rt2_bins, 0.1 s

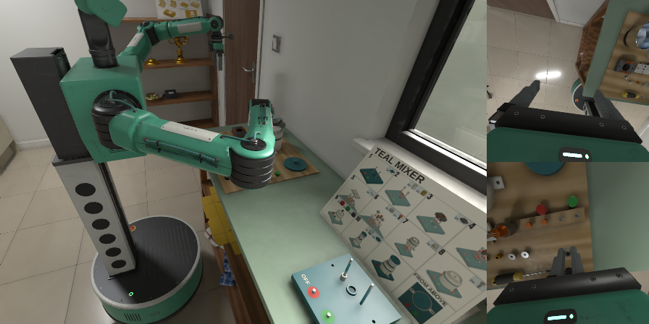R 533 -192 103, 0 1 -100, 0 -100 -1, 13. L 553 459 313, 0 0 -100, 0 -100 0, 110. Base. Camera 183 -943 647, 30 77 -57, 94 -35 3

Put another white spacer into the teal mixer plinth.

0 129 108 130 128 128 128 232 128 128 128 128 128 128 0 128 128 128
